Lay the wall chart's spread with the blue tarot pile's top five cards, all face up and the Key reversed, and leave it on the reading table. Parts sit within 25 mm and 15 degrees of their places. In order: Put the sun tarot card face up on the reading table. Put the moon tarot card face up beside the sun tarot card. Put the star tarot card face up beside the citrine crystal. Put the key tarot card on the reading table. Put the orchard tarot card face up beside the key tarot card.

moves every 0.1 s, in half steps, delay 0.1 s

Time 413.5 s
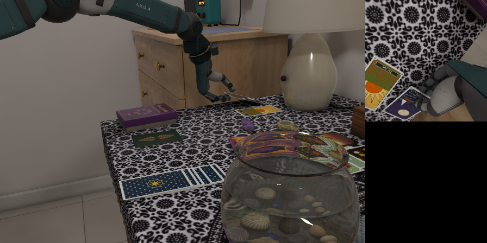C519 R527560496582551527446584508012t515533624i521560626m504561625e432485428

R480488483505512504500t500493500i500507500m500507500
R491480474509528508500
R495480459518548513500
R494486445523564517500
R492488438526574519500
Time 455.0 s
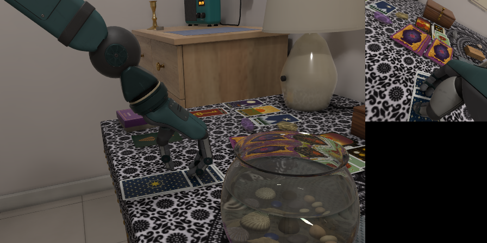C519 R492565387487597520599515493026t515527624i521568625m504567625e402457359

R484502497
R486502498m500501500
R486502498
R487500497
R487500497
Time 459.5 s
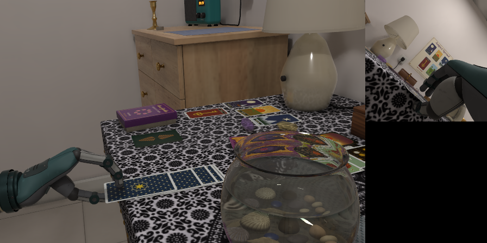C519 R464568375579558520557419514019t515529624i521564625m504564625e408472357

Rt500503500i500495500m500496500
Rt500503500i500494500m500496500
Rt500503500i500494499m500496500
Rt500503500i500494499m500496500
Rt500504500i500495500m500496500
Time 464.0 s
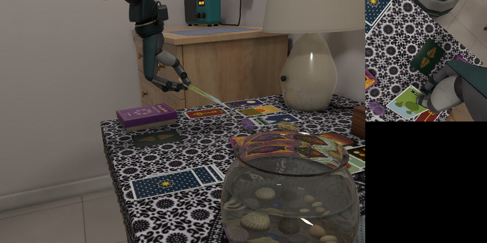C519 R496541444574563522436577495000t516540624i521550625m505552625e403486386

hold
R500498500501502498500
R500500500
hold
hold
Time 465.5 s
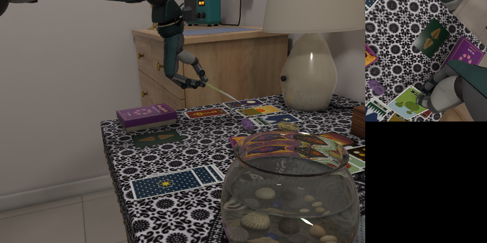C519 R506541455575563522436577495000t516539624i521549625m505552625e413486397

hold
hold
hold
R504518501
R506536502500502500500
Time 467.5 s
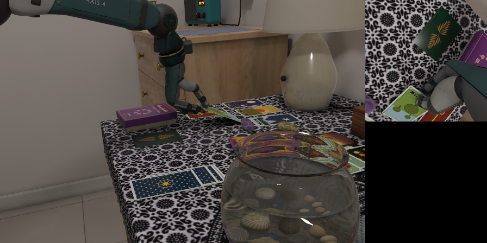C519 R506558456575563522436577496000t516536624i521549625m504553625e413489398

Rt500494500i500515500m500507500
Rt500497500i500513500
Rt500501500i500503499
R500508500
R500520500
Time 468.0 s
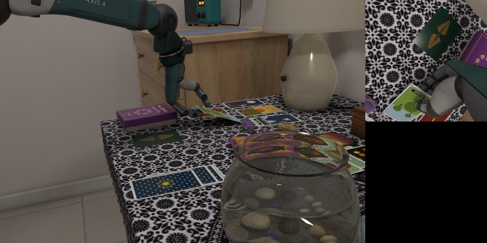C519 R506559456575563522436577496014t516533624i521562626m504560625e413489398

R494522498i500498500
R484512494
R475502492500498500500
R471498491
R473492485502506501500t499493500i500507500m500507500
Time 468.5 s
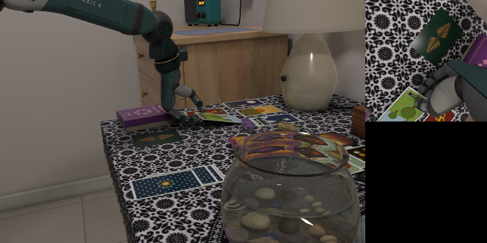C519 R501562454574563523436577495012t516533624i521560626m504560625e411482397

R480476478506520500500
R484468463513538500500
R478472445520560501500
R473482433527572502500
R471486426530580502500
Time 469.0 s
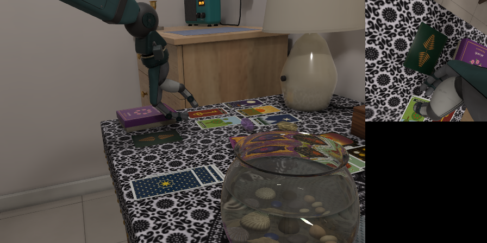C519 R496556441579561499442575533026t515527624i521567626m504567625e405466390

R470490425533582504500
R470496427536582504500
R471498426539582504500
R471498426539580504500
R473500427540578505500
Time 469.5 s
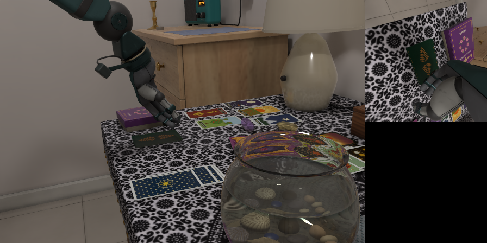C519 R487555420563570466488552585026t515527624i521567626m504567625e397452378

R474502428543578505500
R474502428544576503500
R475502427544576503500
R478504427547576503500
R478506427548574502500
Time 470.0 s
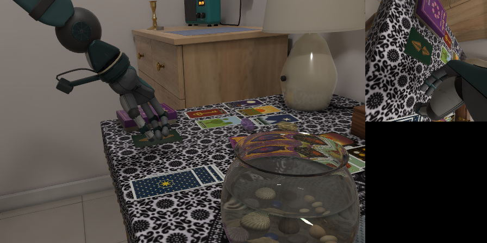C519 R479556400533588465551514585026t515527624i521567626m504567625e390444368

R480506425550572500500
R481508424552572500500
R482510425550568500500
R484512432545560499500
R488518443537548497500
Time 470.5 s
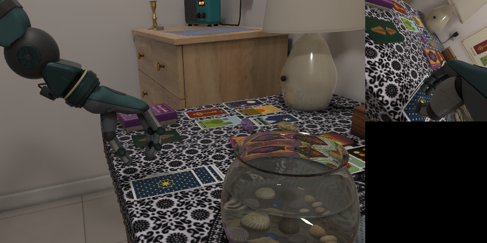C519 R473559383519598494592485536026t515527624i521567626m504567625e387441360

R491524455527534496500
R495522469515520497500
R497512485506510500500
hold
hold
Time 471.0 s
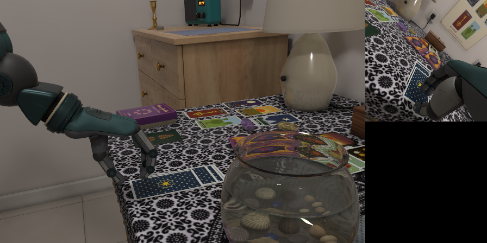C519 R472563377520598504596479517026t515527624i521567626m504567625e389442358

hold
R504506495
R507512495
R505514497
R504512498
R512508502
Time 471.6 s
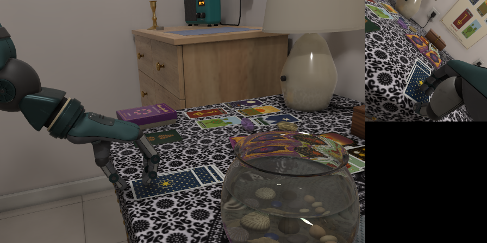C519 R473565376520598503596480517026t515527624i521567626m504567625e392444358

R522508505
R525506508
R522504508
R520504507t501500501
R522504505
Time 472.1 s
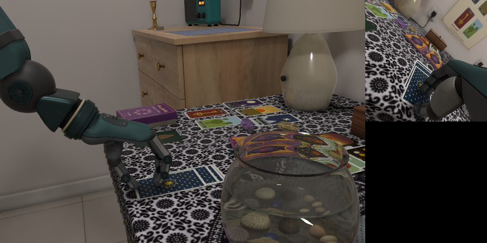C519 R479566378520598503596480517026t514526624i521567626m504567625e395446359

R522504505
R520504507
R520506507
R523506507
R520506507
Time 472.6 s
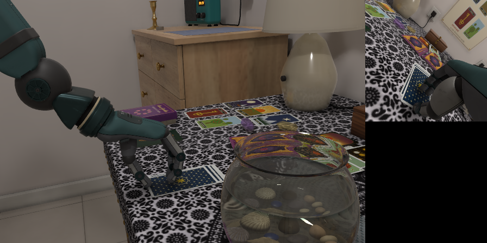C519 R484566379520598504596480517027t515526625i521567626m504567625e398448360

R519504506
R506502502500500497500t501501500
R491498498
R483492496
R485488496500500500500
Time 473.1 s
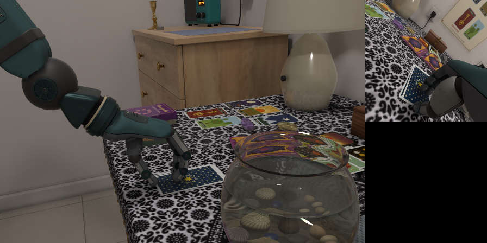C519 R485565379521598504596479517025t516527625i521567626m504567625e397447360

R491492498t500499500
hold
hold
hold
R496472499
R491444498
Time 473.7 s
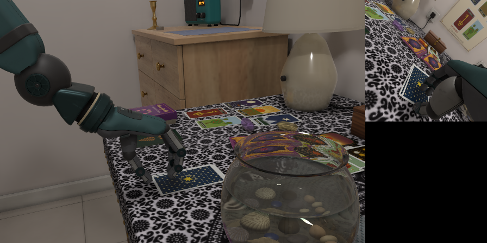C519 R484562379520598504596479517026t516526625i521567626m504567625e394445359

R484414494
R478400492
R474402491
R472414492
R477434493
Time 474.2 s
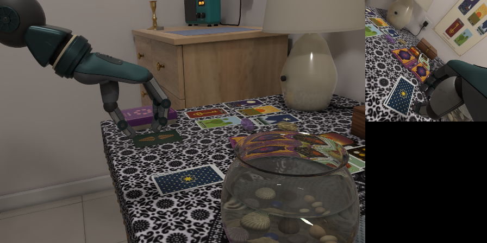C519 R477538377521598503596479517026t516526625i521567626m504567625e374435355

R484452494
R493476496
R498492499500500500500
hold
hold
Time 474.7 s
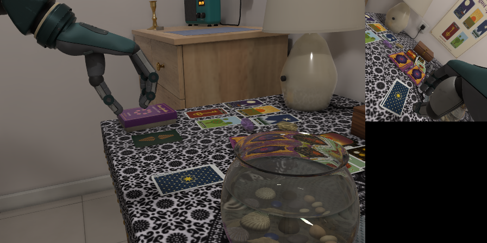C519 R475531376521598503596479517026t516526625i521567626m504567625e367433354

hold
hold
hold
hold
hold
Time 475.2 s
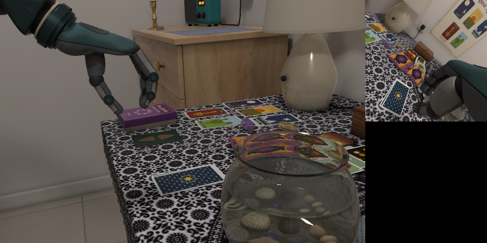C519 R475531376521598503596479517026t516526625i521567626m504567625e367433354

done
